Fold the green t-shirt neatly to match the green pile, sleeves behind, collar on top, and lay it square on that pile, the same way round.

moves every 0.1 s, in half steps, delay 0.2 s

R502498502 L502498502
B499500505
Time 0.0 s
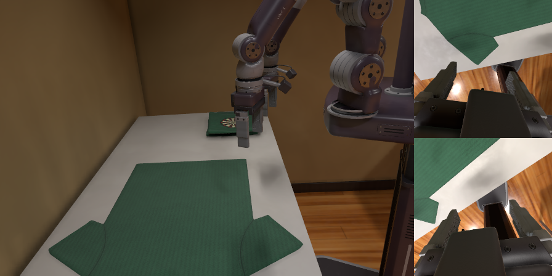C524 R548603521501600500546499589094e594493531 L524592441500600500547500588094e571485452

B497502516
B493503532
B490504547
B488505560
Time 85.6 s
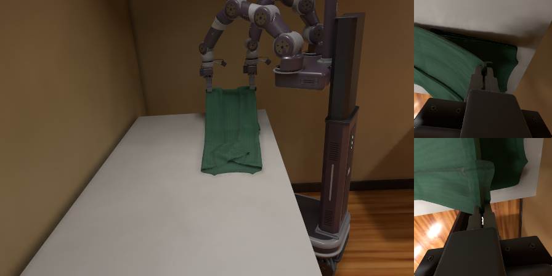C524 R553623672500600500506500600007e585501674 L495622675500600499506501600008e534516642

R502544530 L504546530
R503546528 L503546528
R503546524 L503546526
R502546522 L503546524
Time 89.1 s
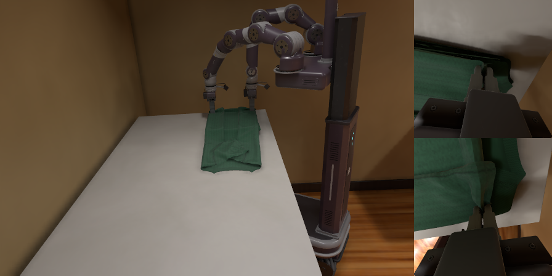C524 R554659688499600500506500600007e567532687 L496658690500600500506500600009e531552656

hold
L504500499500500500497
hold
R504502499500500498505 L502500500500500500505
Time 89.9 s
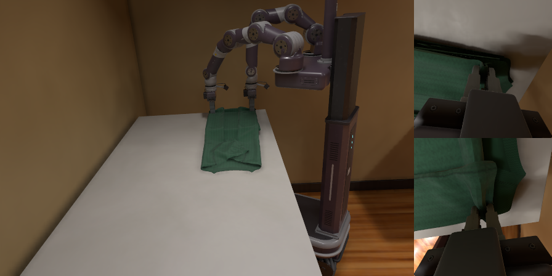C524 R554659688500600500506500600015e568532687 L496658691500600500506500600015e531551656

R504502507 L502500508
R504502507500500500506 L502500508500500500506
R504502509 L502500508
R502500508500500500506 L502500508500500500506
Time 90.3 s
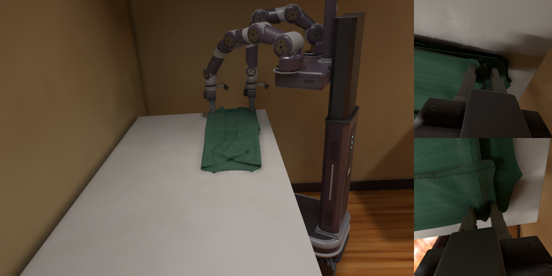C524 R554659690500600500505500600028e568532688 L497658692500600500506500600028e531552657

R502500508 L502498508
R502500508500500500506 L504498507500500500507
R504500507 L504498507
R504500507 L503500506
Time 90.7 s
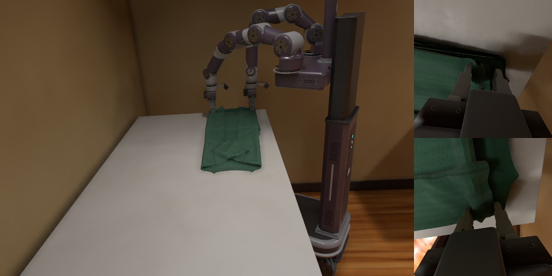C524 R555659691500600500505500600040e568532689 L497658694500600500506500600041e532553657

hold
hold
L500498502
hold
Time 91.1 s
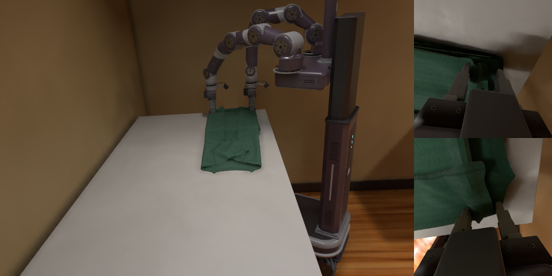C524 R555659693500600500506500600047e568532691 L497658695500600500506500600048e532554658

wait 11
R502492502 L502490500
R503482504 L502480502
R503476504 L502474502
R503476504 L501476504
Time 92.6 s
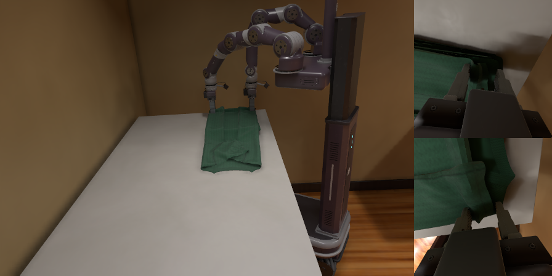C524 R555659693500600500505500600046e568532691 L497657695500600500506500600048e532554658

R504486511 L500486512
R504496522 L500496520
R504506520 L499504516
R502510512 L500510508
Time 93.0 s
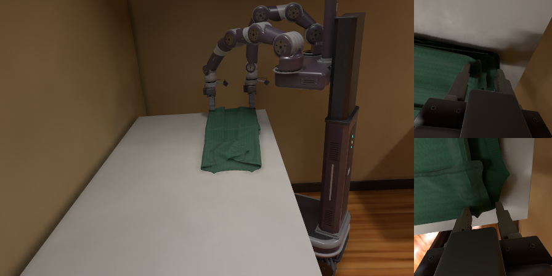C524 R555655694500600500506500600046e570528692 L496653696500600500506500600047e532551658

R501510504 L503512504
R502510502 L504510501
R503512504 L502510502
R503512506 L501510504
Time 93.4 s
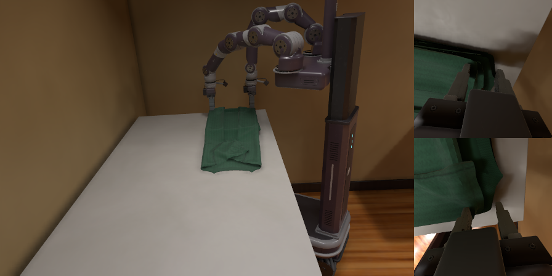C524 R555656697500600500506500600046e570529694 L496655699500600500506500600048e533555659

R502506508 L502508508
R500502510 L504502511
R502500510 L504500511
R502500512 L502500512
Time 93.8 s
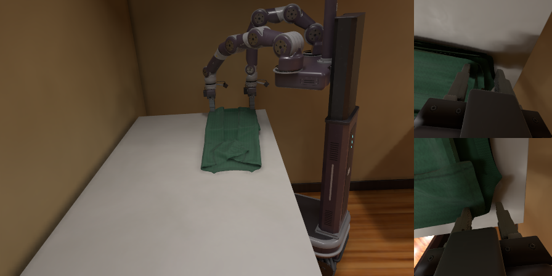C524 R556659698500600500505500600046e569532695 L496657700500600500506500600048e533558659

R502500512 L503500514
R502498512 L503498514
R501486506 L503486506
R502472498 L504472497
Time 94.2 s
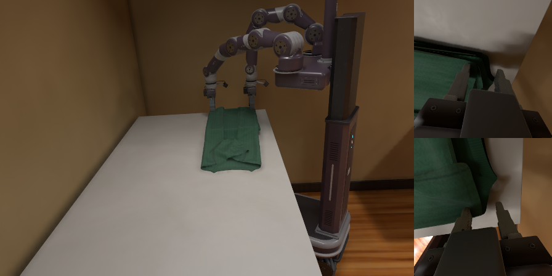C524 R556659701500600500505501600046e570532697 L496657703500600499506501600048e534561660

R501464494 L503462495
R502462491 L504460491500500500497
R500458482 L502458481500500500497
R498454470500500500497 L500454471
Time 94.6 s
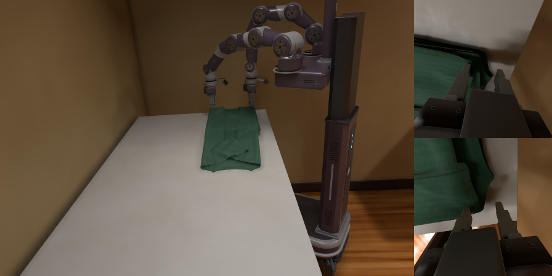C524 R555654701500600500506500600046e571528697 L497653704500600500506500600047e534556661

R499452464 L499450465
R501452463 L501450465
R501452463 L501450465
R500454467 L500454467500500500497
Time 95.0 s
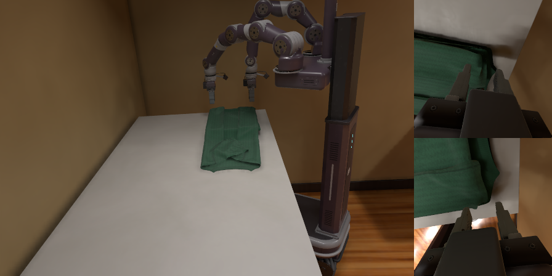C524 R555645696500600500506500600046e574519692 L497644699500600500506500600044e534544658

R500472480 L502472479
R500490492
L502498500
hold
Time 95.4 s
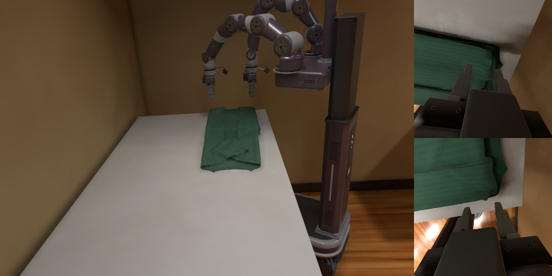C524 R554637690499600500505500600043e578512687 L497635693500600501506499600041e534533654

hold
hold
hold
hold
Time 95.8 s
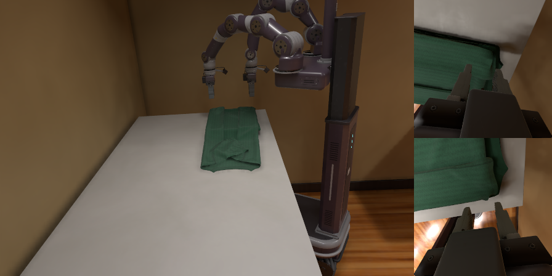C524 R554636690500600500506500600043e577512687 L497635693500600500506500600041e534533654

B499502500
B495508500
B489518500
B483528500
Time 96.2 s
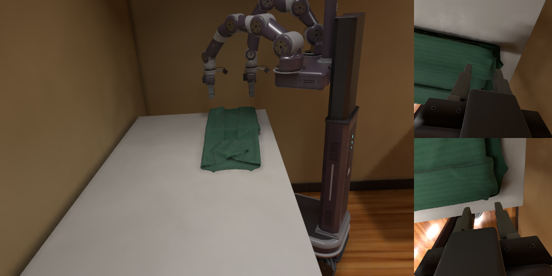C524 R554636690500600500505500600043e577512687 L497635693500600500506500600041e534533654

B478536500
R500496490502500500500 B474543500
B470550500
B467555500
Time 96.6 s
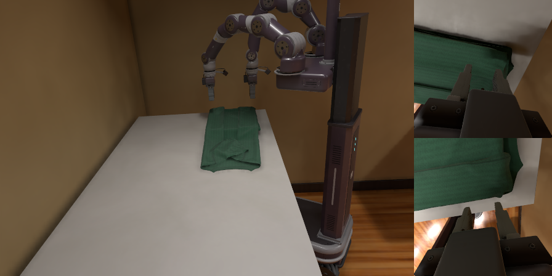C524 R554636678500600500505501600043e577512674 L496635680500600500506500600041e533533642

B465557501
B464559501
B465559500
B466558500
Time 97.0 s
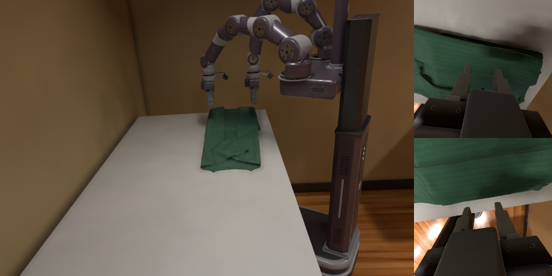C524 R553636655500600500505500600043e576512648 L495635658500600500506500600041e532533616

B467554500
B470550501
B474544500
B478537500
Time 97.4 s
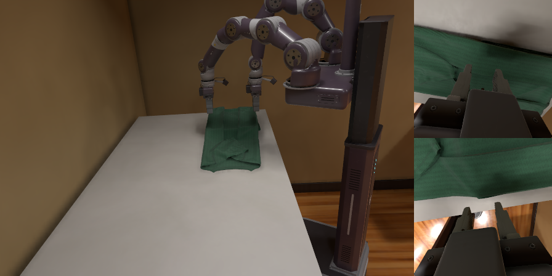C524 R551636622500600500505500600043e574512620 L493635625500600500506500600041e531534587

R503500504 B483528500
B489519501
B495509500
hold
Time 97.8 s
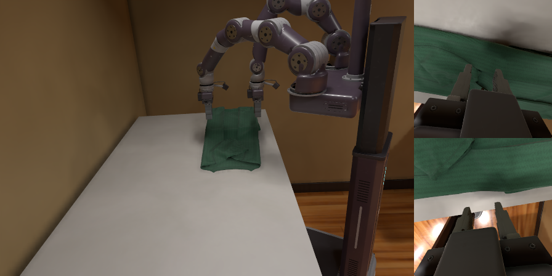C524 R550636603500600500505500600043e573512601 L493635606500600501506499600041e530534569

hold
hold
hold
hold
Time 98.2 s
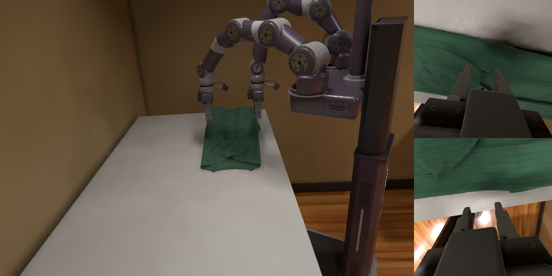C524 R550637602500600500505500600043e573512599 L492635605500600500506500600041e530534566

hold
hold
hold
R499506484500500500497 L501506484
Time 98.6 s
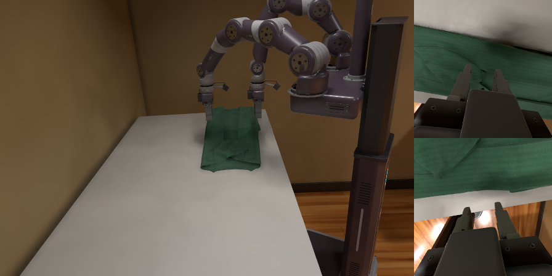C524 R550636601500600500505500600043e573512598 L493635604500600500506500600041e530533566

R495512466 L497512466
R493516453 L495516452
R491520445 L495520446
R490524441 L494524440
